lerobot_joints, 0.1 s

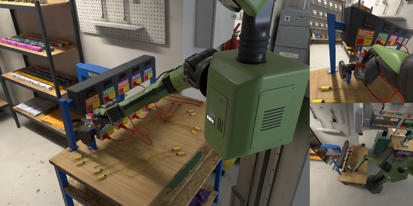R joints -20 61 91 -70 127, 369 -647 165, 34 -30 -89, -15 -95 26, 3, tips 18 34 106, 19 58 107, 6 45 62, -10 43 55. Torso joints 917. Base. Camera 445 464 855, -28 -84 -47, -94 34 -3
{"j1.pos": -20.0, "j2.pos": 60.8, "j3.pos": 91.0, "j4.pos": -69.8, "j5.pos": 127.1, "grip.pos": 3, "thumb_x.pos": 18.3, "thumb_y.pos": 33.8, "thumb_z.pos": 106.0, "index_x.pos": 18.7, "index_y.pos": 57.7, "index_z.pos": 107.2, "middle_x.pos": 6.4, "middle_y.pos": 45.0, "middle_z.pos": 62.3, "ring_x.pos": -10.0, "ring_y.pos": 43.2, "ring_z.pos": 55.3, "t1.pos": 916.6, "forward.pos": 0.0, "left.pos": 0.0, "turn_left.pos": 0.0}

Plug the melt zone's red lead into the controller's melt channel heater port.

{"j1.pos": -12.0, "j2.pos": 57.0, "j3.pos": 88.1, "j4.pos": -80.7, "j5.pos": 129.1, "grip.pos": 0, "thumb_x.pos": 21.0, "thumb_y.pos": 53.6, "thumb_z.pos": 94.1, "index_x.pos": 22.7, "index_y.pos": 38.8, "index_z.pos": 94.4, "middle_x.pos": 6.4, "middle_y.pos": 45.1, "middle_z.pos": 62.3, "ring_x.pos": -10.0, "ring_y.pos": 43.3, "ring_z.pos": 55.2, "t1.pos": 916.6, "forward.pos": 0.0, "left.pos": 0.0, "turn_left.pos": 0.0}
